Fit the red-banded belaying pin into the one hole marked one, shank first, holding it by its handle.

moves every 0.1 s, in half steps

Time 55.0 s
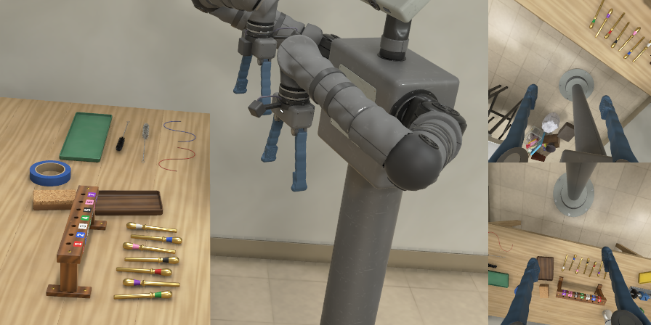C526 R526679701500600500542500409124e494633776 L543690631500600500458500591124e591646566

R500500500500500500488
R494506490
R483516476499504502476
R466530455498506504500
R450546437497510505473
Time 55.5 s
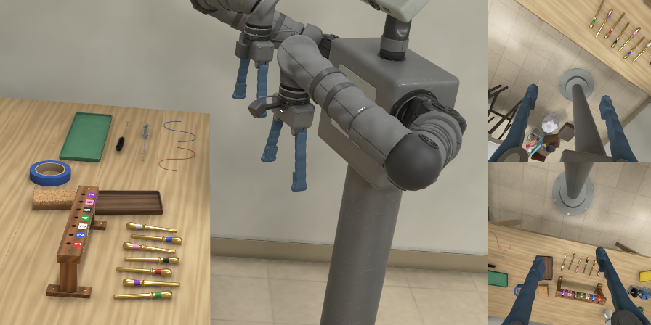C526 R524681698500600500540500409100e493634773 L543690631500600500458500591124e591646566

R440558421497512507500
R432570410496516509488
R429576407495518511500
R427582406495518511488
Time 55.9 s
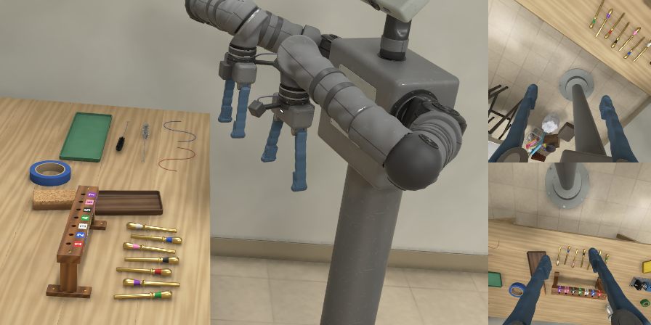C526 R513691684496600499533500406076e491638764 L543690631500600500458500591124e591646566

R429586407497518512500
R430590409496520514488e492554428
R433596413496520514500
R436600416496520514489
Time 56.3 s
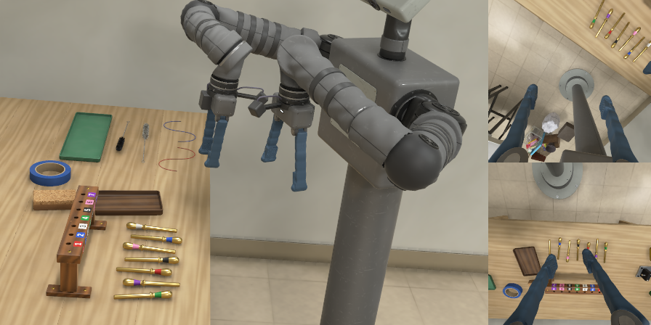C526 R502706669489599498523501403052e490646752 L543690631500600500458500591124e591646566

R440606421496520514500
R443610424496520514491
R447616430496520514500
R450620437496520514500e509576438
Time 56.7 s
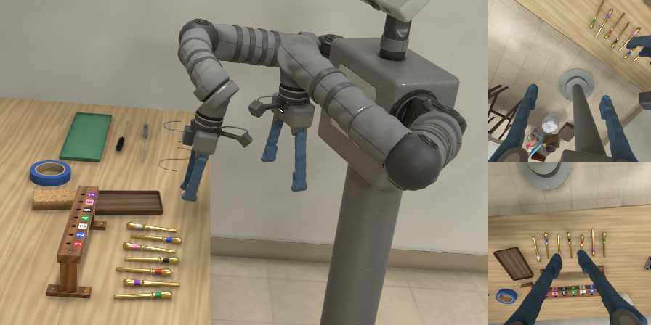C526 R492724657483599499511501401032e490656740 L543690631500600500458500591124e591646566

R456620444497518512500e513580444
R461620451497516512500e515582450
R468612460498512510500
R477600469498510508500
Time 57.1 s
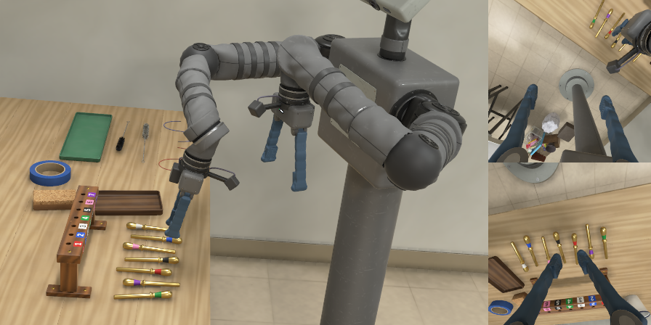C526 R485743648477597501501501400032e493669731 L543690631500600500458500591124e591646566

R483580479499508506500
R489560486497506505500
R494538490
R495520496
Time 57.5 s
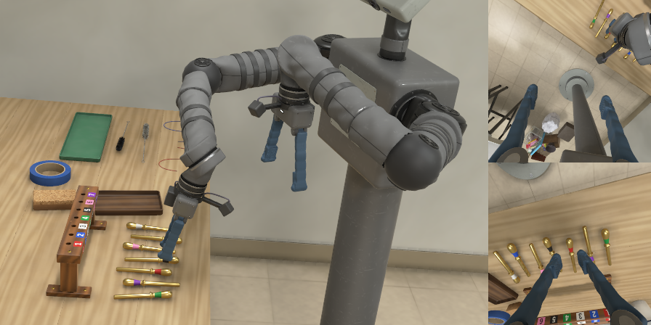C526 R483754645475597501498500400032e495675727 L543690631500600500458500591124e591646566

hold
R498502499
hold
hold
R500510500
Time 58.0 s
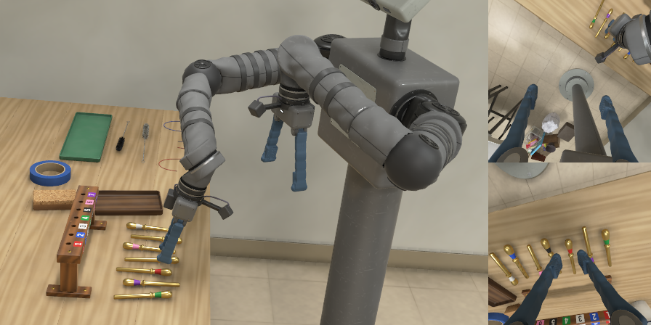C526 R483755645474597500498500400032e495676727 L543690631500600500458500591124e591646566

R500522500
R500538500
R501546498
R501548498
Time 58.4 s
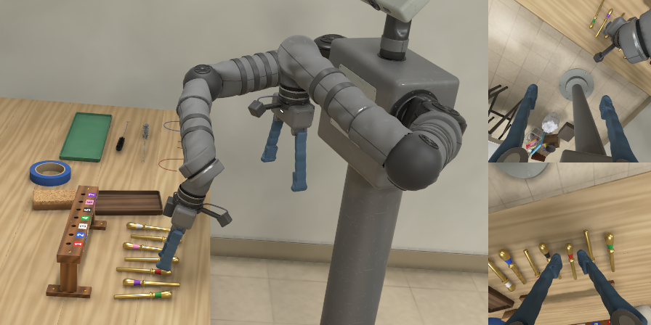C526 R483761645474597500498500400032e495679726 L543690631500600500458500591124e591646566

R501544498
R500536500
R502528501e505524498
R500516500
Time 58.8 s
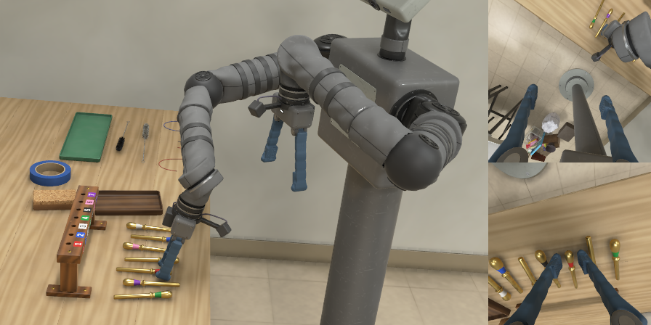C526 R483767645474597500498500400032e496683726 L543690631500600500458500591124e591646566

hold
hold
R500502500500500500468
hold
hold
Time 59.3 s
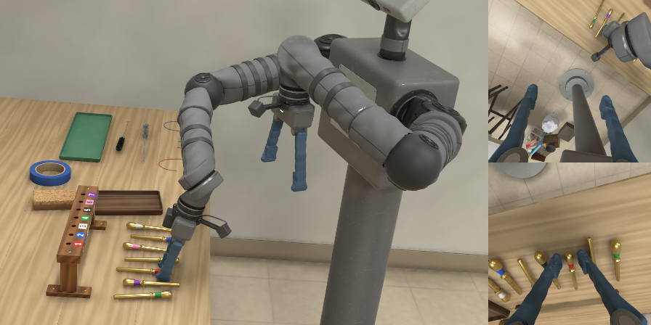C526 R483768645474597501498500400027e497684726 L543690631500600500458500591124e591646566

hold
hold
hold
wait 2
R500488500501500494500
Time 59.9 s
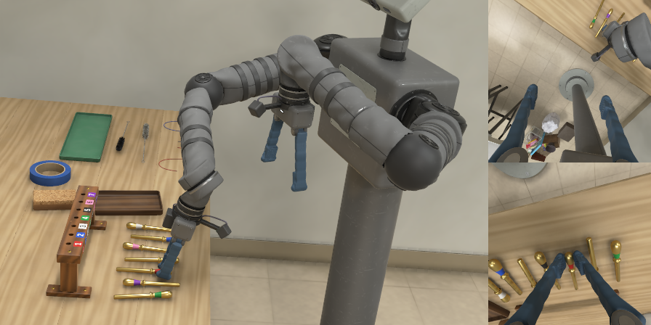C526 R483768645474597500498500400016e497684726 L543690631500600500458500591124e591646566

R500474500501500485500
R496452498499500475500
R495438497496502467500
R493436492490510464500
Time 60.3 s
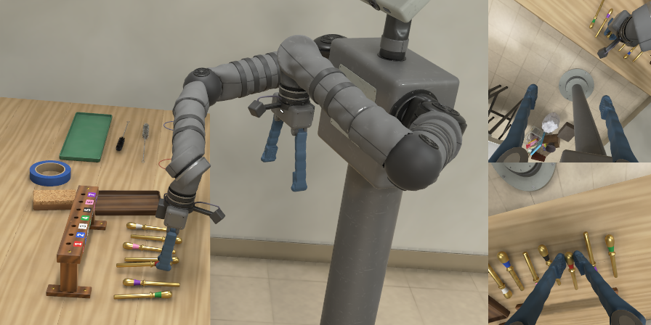C526 R483760645488599500497499400016e496682727 L543690631500600500458500591124e591646566

R492444485483518465500
R491456482479526470500
R492468479475530473500
R490472480474532476500
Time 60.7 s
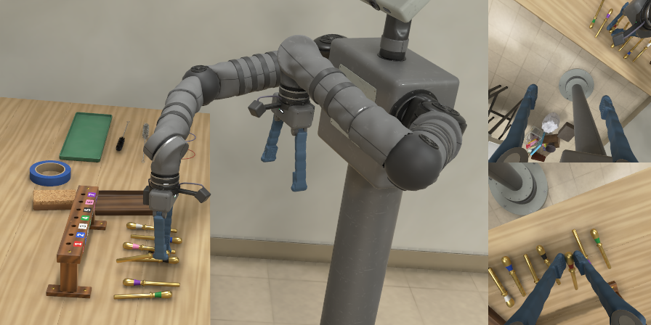C526 R481753642505599488482489402016e494681731 L543690631500600500458500591124e591646566

R485476480474534476500
R484476482473534478500
R482476482473534478500e499542539
R483476485473534478500e500544542
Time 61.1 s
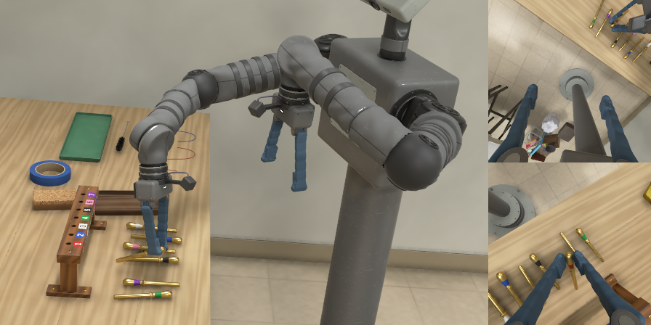C526 R479749639513595472462479410016e493686737 L543690631500600500458500591124e591646566

R480476486474534476500
R479474488472534476500
R477474489471534477500
R475474492473534478500
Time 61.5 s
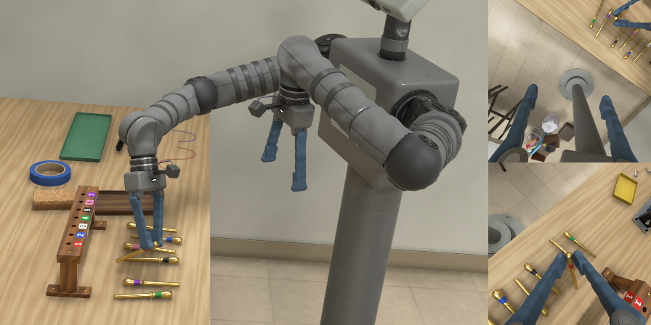C526 R475745637518587454442472423016e494693743 L543690631500600500458500591124e591646566

R474472494473534478500
R471458495474534476500
R467444495474534476500
R461422493473534478500
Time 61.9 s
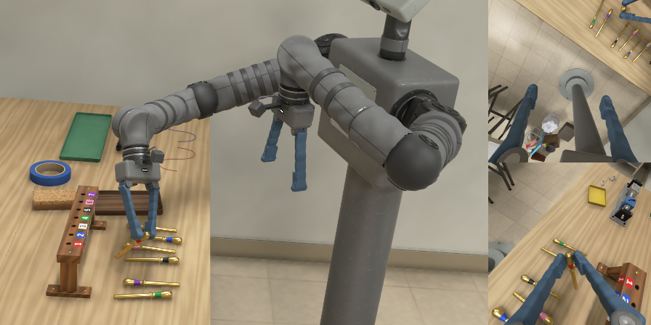C526 R470738636519577438425471441016e494699750 L543690631500600500458500591124e591646566

R459408494473534478500
R457400493473534478500
R456396495473534478500
R452398495474534476500e504512515
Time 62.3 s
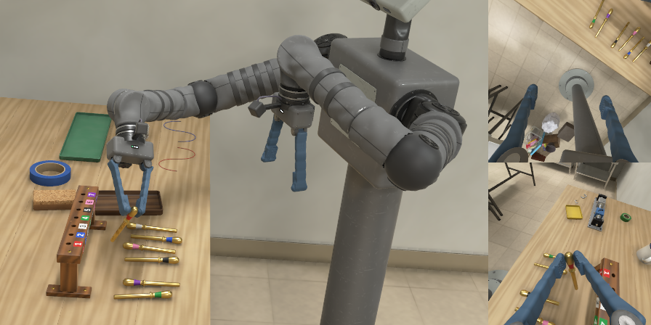C526 R463722635514564424412474461016e494700754 L543690631500600500458500591124e591646566

R447406495473534478500
R437424488473534478500
R427442481473534478500
R414458475471534477500
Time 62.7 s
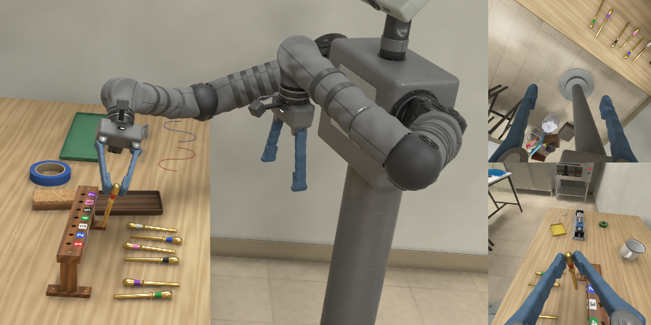C526 R453709633506550414403481482016e495702754 L543690631500600500458500591124e591646566

R409470472473534478500
R411484473473534478500
R416494476476532480500
R430506480478530481500
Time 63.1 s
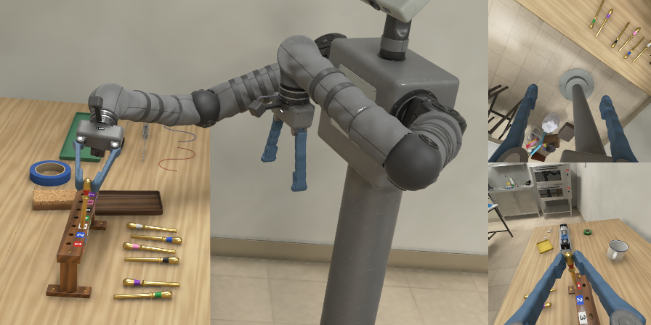C526 R438706629495537407400493502016e497704748 L543690631500600500458500591124e591646566

R442510486483526485500
R458514491485520489500
R469514494490514493500
R482510496
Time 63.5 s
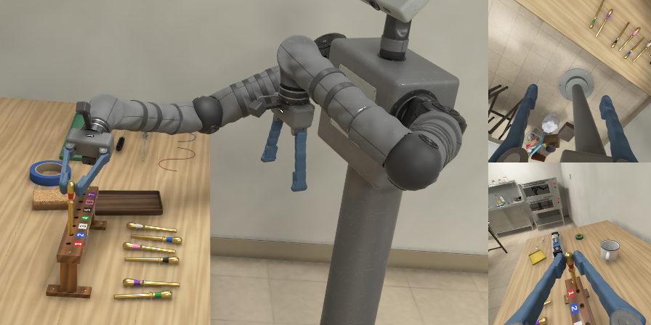C526 R431709627488530405401500513016e499707744 L543690631500600500458500591124e591646566

hold
R498500499498502499500
hold
hold
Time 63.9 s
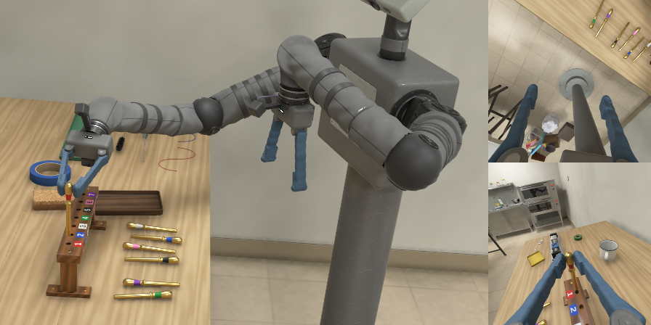C526 R431709627486529405401501514016e499708744 L543690631500600500458500591124e591646566

hold
R501506498
R501514498
R504520497
R503522499
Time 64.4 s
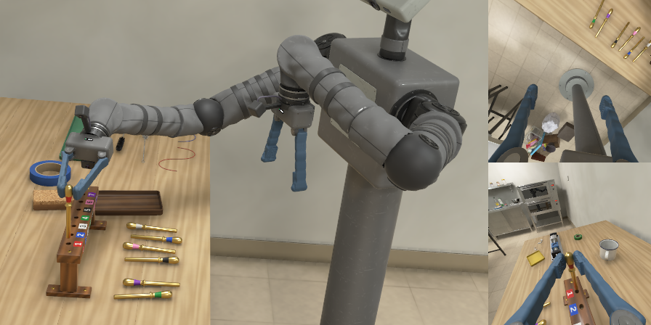C526 R431711627486529405401501514016e500708744 L543690631500600500458500591124e591646566

R501522498
R500522500
R500524500
R500528500
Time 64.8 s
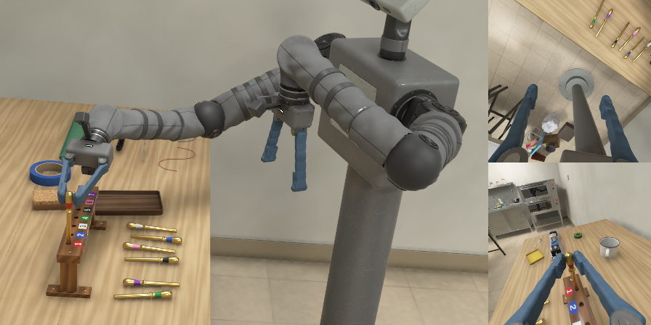C526 R431714626486529405401501514016e501710743 L543690631500600500458500591124e591646566

R500538500
R500548500
R500560500e517522488
R500566500e518522484
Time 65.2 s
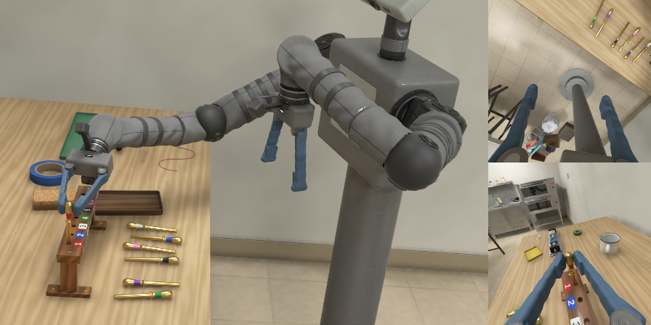C526 R431722626486529405401501514016e502712743 L543690631500600500458500591124e591646566

R500564500
R500558500
R500546500
R500534500
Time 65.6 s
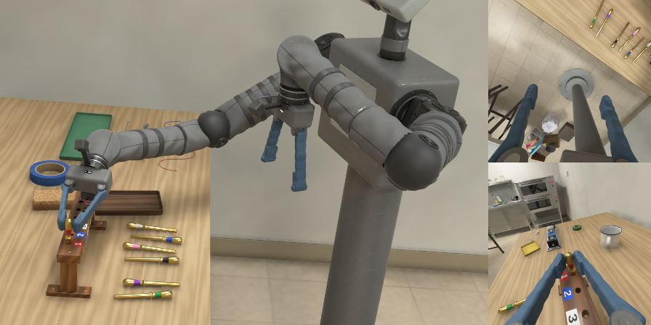C526 R431731626487529405401501514016e505715740 L543690631500600500458500591124e591646566

R500522500
hold
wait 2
R502502501501500498534
hold
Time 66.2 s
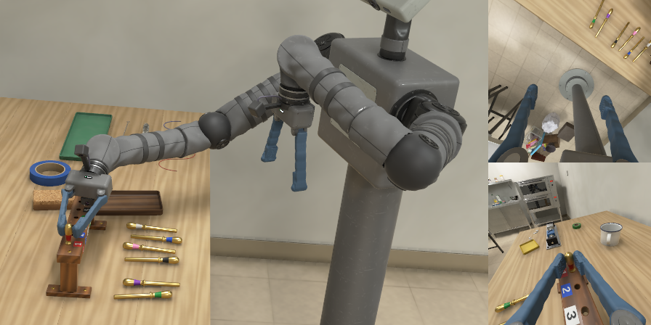C526 R431734626486529405401501514016e505716740 L543690631500600500458500591124e591646566

hold
hold
R500500500
hold
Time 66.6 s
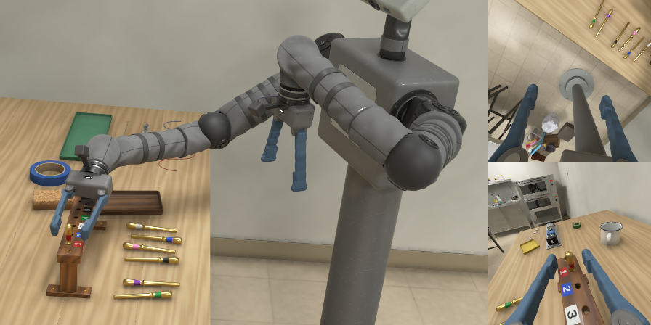C526 R431734627487529405401501514051e505716740 L543690631500600500458500591124e591646566

R499498502
R501490512
R503478526
R505464545
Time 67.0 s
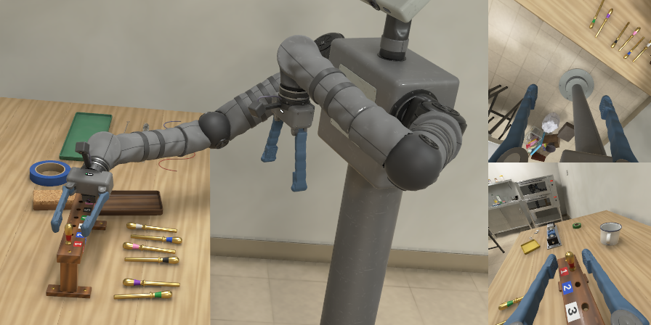C526 R431732629487529405401501515051e505716742 L543690631500600500458500591124e591646566

R507450559
R509440570
R512436577
R511440574
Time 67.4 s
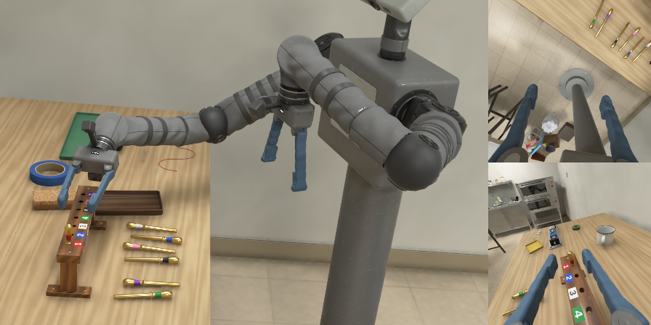C526 R433723640486530406401501515051e504718754 L543690631500600500458500591124e591646566

R510444567
R507454554500498500500e497498547
R506464543
R503478526
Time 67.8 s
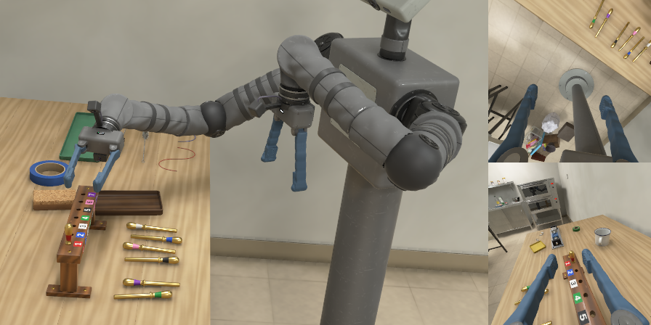C526 R434715649486530405401501515051e504718764 L543690631500600500458500591124e591646566

hold
hold
hold
hold
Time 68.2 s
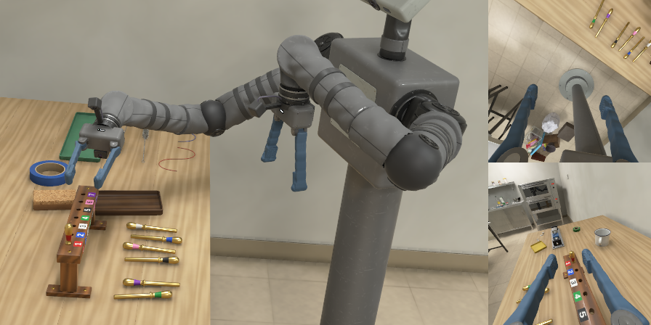C526 R434714650487530405401501514051e504717765 L543690631500600500458500591124e591646566

hold
hold
hold
hold
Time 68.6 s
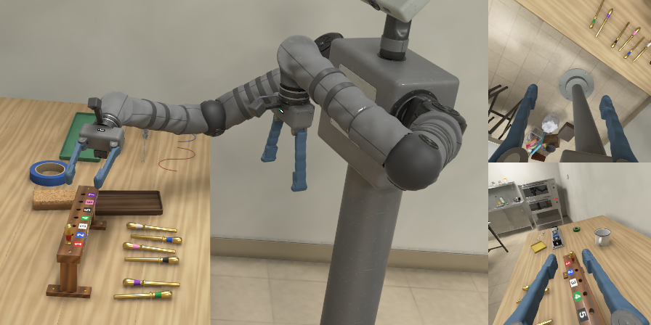C526 R434714650487530405401501514051e504717765 L543690631500600500458500591124e591646566

hold
hold
hold
hold
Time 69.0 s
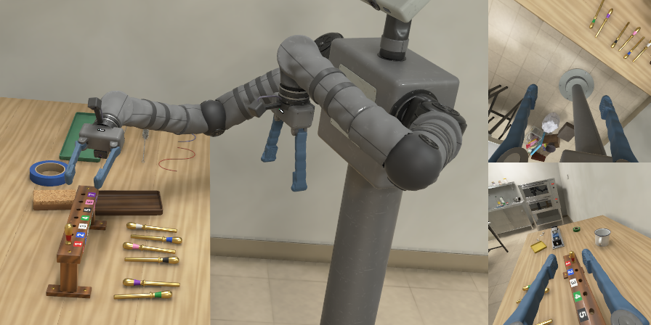C526 R434714650487530405401501514051e504717765 L543690631500600500458500591124e591646566

done
